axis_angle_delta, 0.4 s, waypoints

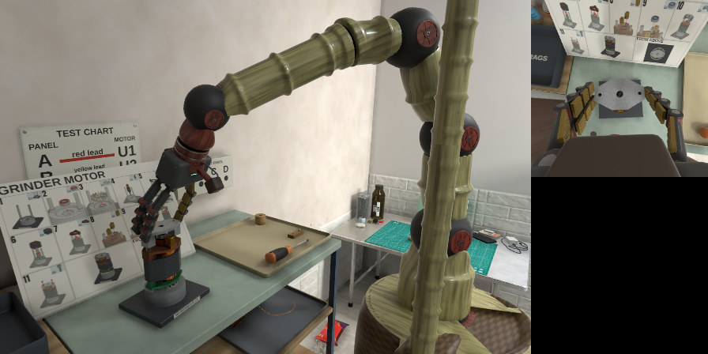R 401 516 189, 48 16 -86, 32 -95 0, 89. Camera -244 781 440, 74 -64 -22, -65 -76 0

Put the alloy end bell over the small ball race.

position: 0.0 0.0 -1.0; gripper: 7.7
